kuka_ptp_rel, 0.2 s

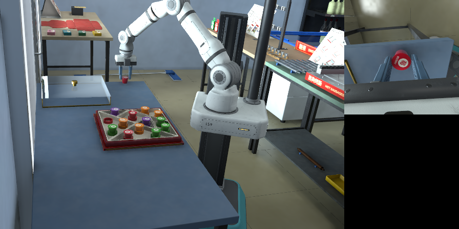R joints 117 43 88 0 49 36, -213 -538 815, 0 0 -100, -46 89 0, 39. Torso joints 415. Base. Camera 1694 -28 1478, -91 -11 -40, -16 98 9

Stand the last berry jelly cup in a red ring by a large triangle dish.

GRIP(30.7)
